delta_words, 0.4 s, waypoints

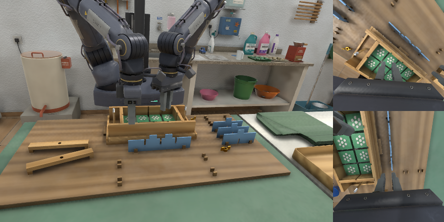R -89 318 585, -1 100 0, 22 0 -98, 17. L 20 316 693, -1 100 0, -68 0 -74, 17. Base. Camera 452, 3 43 90, 100 -7 0

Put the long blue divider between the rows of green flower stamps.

R right 94 down 22 away 8 tipaway 0 L right 122 down 2 near 17 ccw 25 B500500500
